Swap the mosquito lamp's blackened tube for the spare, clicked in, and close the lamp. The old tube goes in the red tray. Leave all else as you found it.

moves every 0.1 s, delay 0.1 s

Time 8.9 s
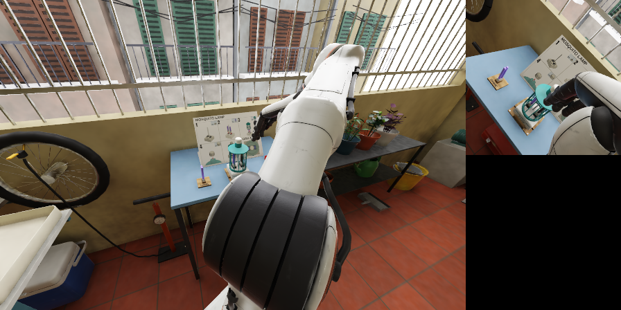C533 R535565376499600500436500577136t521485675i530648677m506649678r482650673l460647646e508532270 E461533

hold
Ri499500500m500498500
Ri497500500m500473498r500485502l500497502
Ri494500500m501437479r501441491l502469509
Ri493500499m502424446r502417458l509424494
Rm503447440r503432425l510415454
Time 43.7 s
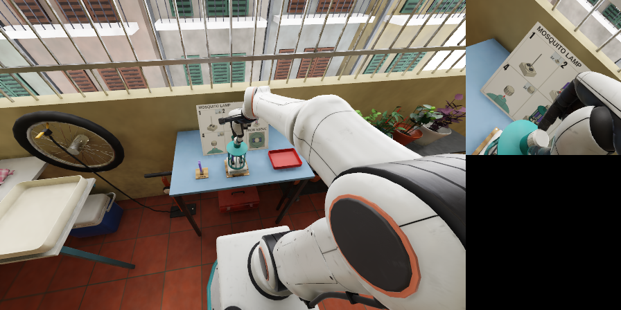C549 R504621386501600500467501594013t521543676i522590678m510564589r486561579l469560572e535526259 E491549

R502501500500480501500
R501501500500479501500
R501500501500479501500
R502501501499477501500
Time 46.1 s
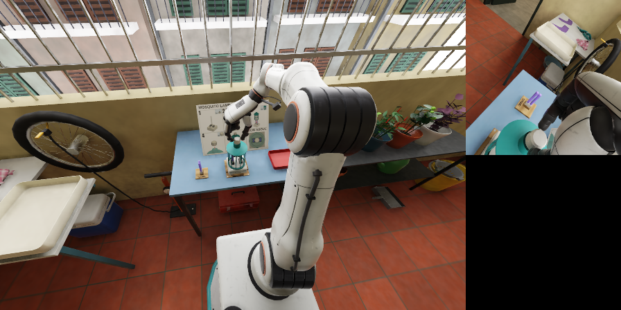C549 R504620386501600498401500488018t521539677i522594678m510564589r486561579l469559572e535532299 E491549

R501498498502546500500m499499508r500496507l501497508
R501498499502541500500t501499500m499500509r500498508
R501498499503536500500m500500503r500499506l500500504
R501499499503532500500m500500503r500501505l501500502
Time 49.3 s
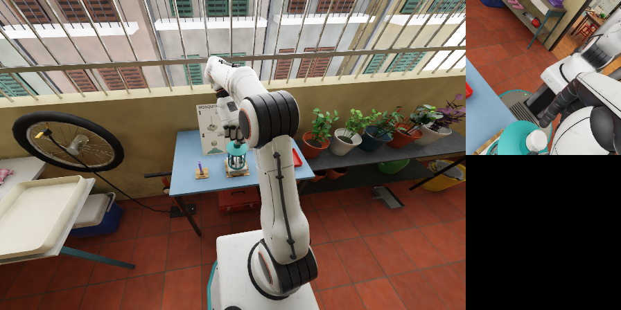C549 R505620386501600501537501407025t521534677i522599678m509562605r486557594l470555585e518543315 E491549

R502500499500542502500
R501499499500529502500
hold
hold
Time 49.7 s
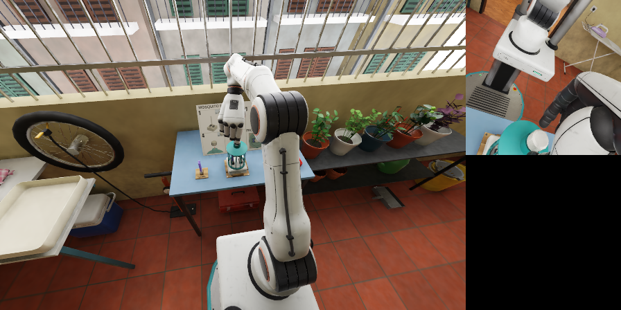C549 R505620386501600500486500401025t521534677i522599678m509562605r486557594l470555585e524545319 E491549

R501500498500500501500
hold
R501499499t500502500
Rt500507500i500494500
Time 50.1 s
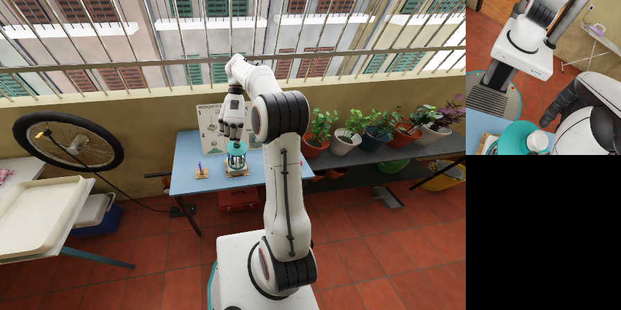C549 R505620386500600500486500401025t521534677i522599678m509562605r486557594l470555585e524544319 E491549

R501500499t500512500i500489500
R501501499i500489500
Rt500502499i500498499
R500500499500499500500t501506498i501495498m500500497r500500497l501501498
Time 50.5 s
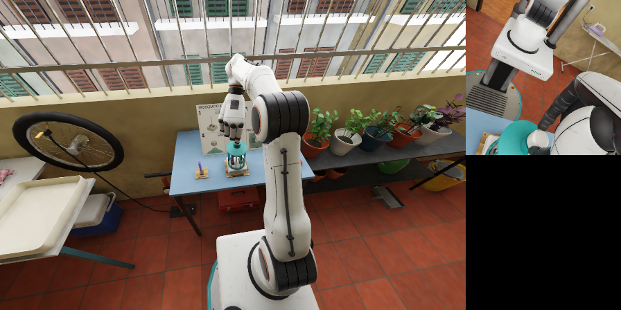C549 R505620386500600500486500401013t521542677i522591679m509562605r486557594l470555585e524544319 E491549

R500500499500498500500t501512496i501490496m500499495r500500496l501501496
R500499499500490500500t501514496i501488496m500500495r500500496
R501499499500480500500i502488497m500500495r500500496l501501496
R500500499500468500500i502488497m500500495r500500496l501501497
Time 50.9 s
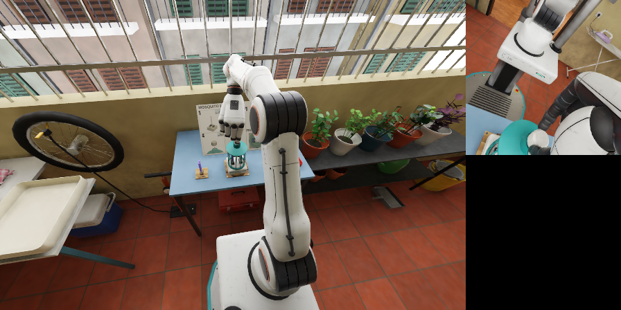C549 R505621386499600500497500400011t522544676i522591677m509562600r486557590l470556581e523545319 E491549

R500500499500456499500m500500496r499500496l501501497
R500500498500449499500m500500496r499501496l500501497
R500500498500446499500t500513497m500500496r500501496l500500497
R500500499501444499500m500500496r500501496l500501497
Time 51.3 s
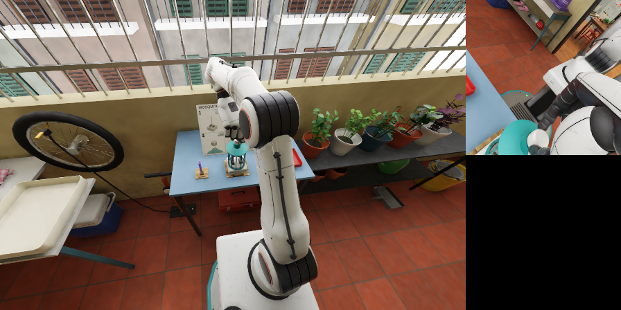C549 R505621386499600500560501420011t522543676i522590677m509562594r486558584l470558576e518543315 E491549

R500500499501443499500m500501496r500501497l500501497
R500500498501444499500
R500500498501444499500m500502498r499502498l500501498
R500500498501445499500
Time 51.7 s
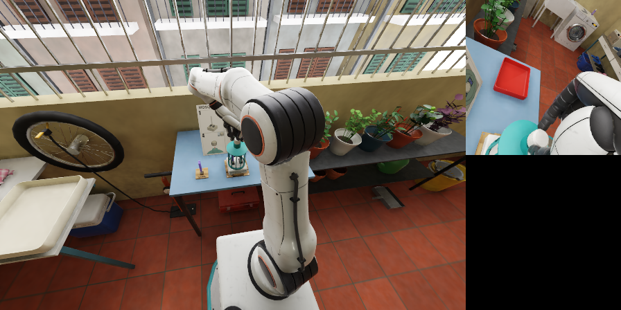C549 R505621387499600499600501493012t522543676i522590677m510563590r486559581l469559573e518533298 E491549

R500500498501447499500
R501500498501449500500
R501500498502451501500
R501500498502453501500
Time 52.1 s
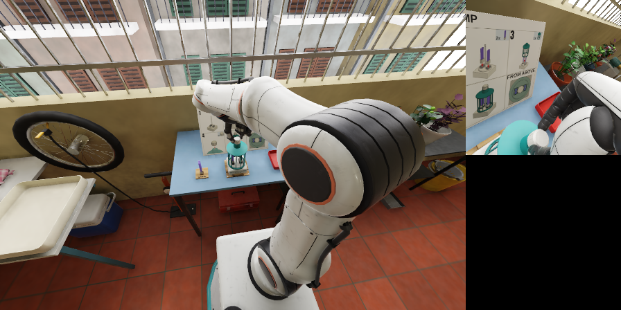C549 R505621387500600498575501566012t522543676i522590677m510564589r485560580l469560572e528527277 E491549

R502500498502460501500
R502500498502468501500
R502500498501472501500
R502500499501473501500
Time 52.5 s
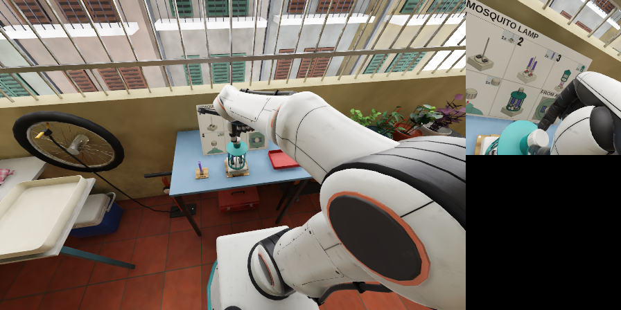C549 R504621386501600499527501596012t522544676i522591677m510564589r485560580l469560572e536526263 E491549

R502500500501476501500
R502500499501479501500
R502500500501480501500
R502500500501480501500
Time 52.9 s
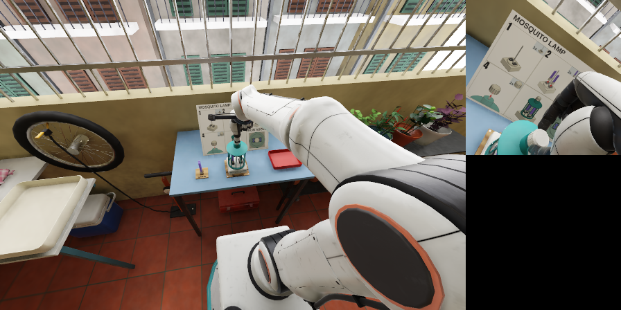C549 R504621386501600499492501600012t522544676i522591677m510564589r485560580l469560572e536526259 E491549

R502500500500480501500
R502500500500480501500
R502500501500480501500
R502500501500479501500
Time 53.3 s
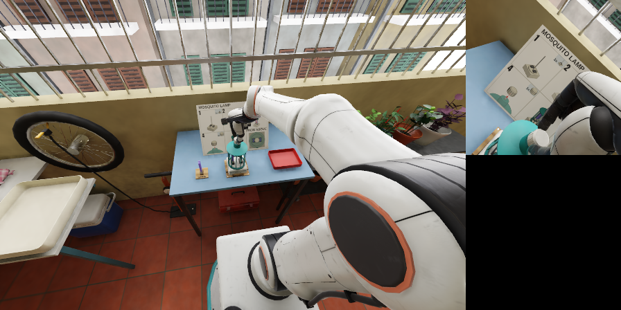C549 R504621386501600500462501592012t522544676i522591677m510564589r485560580l469560572e535526260 E491549

R502501501500479501500
R502500501500479501500
R501500500500477501500
R501500501500473501500
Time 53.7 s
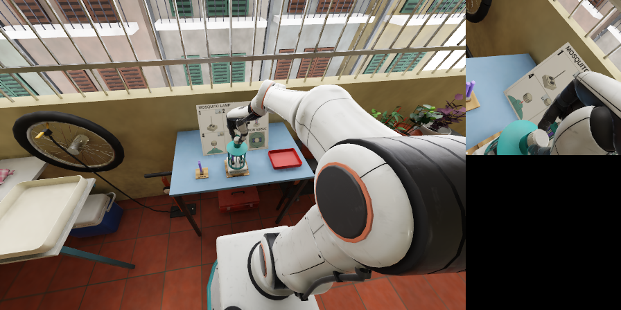C549 R504621386501600500434500575012t522544676i522591677m510564589r485560580l469560572e534526265 E491549

R502500501499468501500
R502500501499465501500t499513497i502487497r500501499
R501500501499462500500
R501500501499457500500
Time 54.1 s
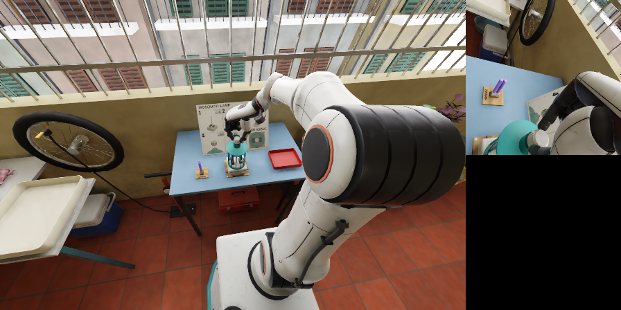C549 R504620386500600501406500535012t522544676i522591678m510564589r486560579l469560572e535527278 E491549

R501500501498453500500
R501500501498452500500
R500500500498456500500
R500500500497474500500
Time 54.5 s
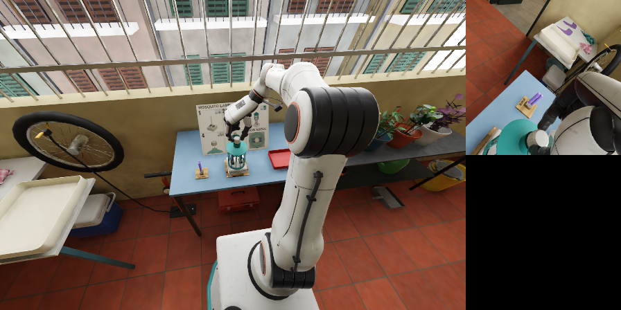C549 R505620386500600502406500467012t522544676i522591678m510564589r486561579l469560572e535532298 E491549

hold
hold
hold
R500498500t499509498i501491498
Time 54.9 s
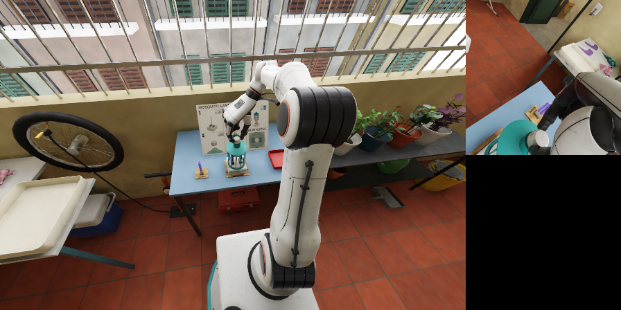C549 R505620386500600500412500453012t522543677i522590678m510564589r486561579l469560572e534535305 E491549

R500497499t500503499i500497499
R500497499500505500500t500499500i500501500
R500497499500513500500t500499500i500501500
R501498499501529500500t500499500i500502500
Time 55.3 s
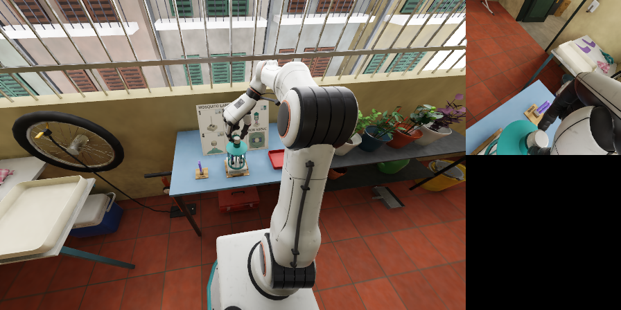C549 R504620386500600499409500458015t522541677i522592678m510564589r486561579l469560572e534535305 E491549

R501499498501542500500t500498500i500502500
R501499498501547500500t500492500i500506500m500499503r500499502l500499502
R501499499502547500500t500493500i500507500m500499508r500498506l501498505
R501499499503544501500i500504500m499499508r500498505l502496506
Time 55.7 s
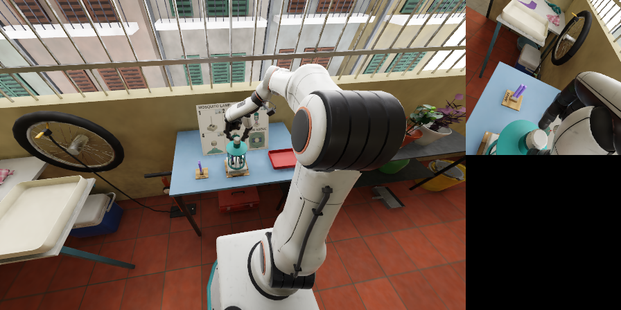C549 R504620387501600498404501527024t522535677i522598678m510563593r486559582l469558574e535528285 E491549

R501498498503538501500i499501500m499500509r500498509l501498507
R501498498502533500500m500499508
R500499499502531499500m500498506r500499506l500500504
R500499499502528499500m500500503
